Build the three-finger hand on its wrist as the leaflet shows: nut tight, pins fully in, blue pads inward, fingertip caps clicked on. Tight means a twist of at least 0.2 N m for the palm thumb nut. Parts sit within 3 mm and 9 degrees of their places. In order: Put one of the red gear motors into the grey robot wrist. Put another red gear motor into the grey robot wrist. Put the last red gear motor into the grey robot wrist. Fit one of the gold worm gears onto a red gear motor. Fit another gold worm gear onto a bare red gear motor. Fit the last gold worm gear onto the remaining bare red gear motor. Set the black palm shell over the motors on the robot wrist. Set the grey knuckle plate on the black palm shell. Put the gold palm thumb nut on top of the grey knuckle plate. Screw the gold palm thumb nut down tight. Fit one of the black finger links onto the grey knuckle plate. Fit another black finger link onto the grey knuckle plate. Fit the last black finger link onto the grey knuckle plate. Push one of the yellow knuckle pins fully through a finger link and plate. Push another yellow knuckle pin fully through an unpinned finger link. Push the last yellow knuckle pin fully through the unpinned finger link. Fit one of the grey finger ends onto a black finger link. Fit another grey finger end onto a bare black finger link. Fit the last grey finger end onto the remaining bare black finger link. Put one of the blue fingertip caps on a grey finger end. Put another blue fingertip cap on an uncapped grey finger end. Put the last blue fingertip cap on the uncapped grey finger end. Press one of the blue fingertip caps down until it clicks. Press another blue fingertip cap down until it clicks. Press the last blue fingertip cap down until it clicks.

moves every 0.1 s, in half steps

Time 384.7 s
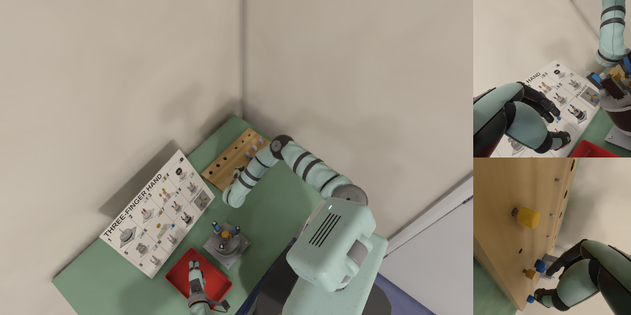C559 R510815418571550550443500582013t513521604i513557606m506536562e539738400 L465789308496582558537555425024t513479604i518442605m504442605e458738199

R502502499
R502500499
hold
hold
R500496496500498500500
R496494490500496500500
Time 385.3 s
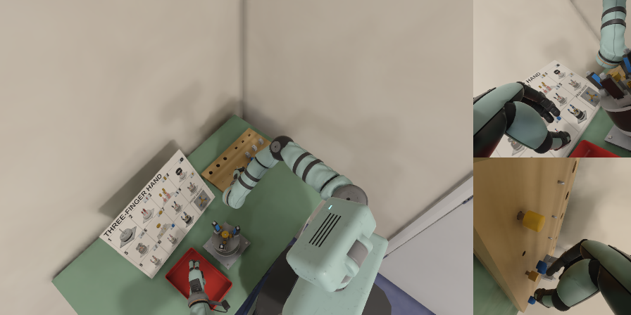C559 R510816417571550550442500582013t513521604i513557606m506536562e539739400 L465789308496582558537555425024t513479604i518442605m504442605e458738199

R495492489500490500500
R494492487500484500500
R492492484500480500500e508502505
R490492480500474500500e509500506
R489490479500468500500
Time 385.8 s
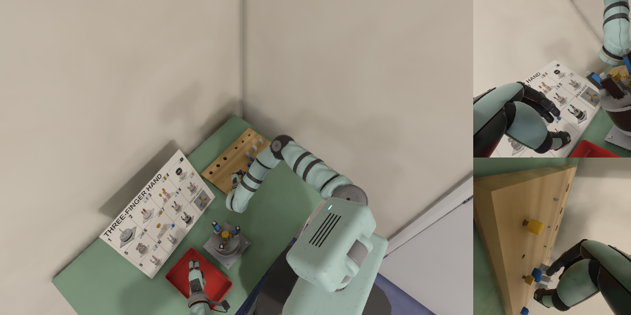C559 R507814413561550561429500571013t513521604i513557606m506536562e539738400 L465790308496582558537555425024t513479604i518442605m504442605e458738199

R489490479500464500500
R489492479500464500500
R491492478500464500500
R491492478498464501500
R490492480500464500500
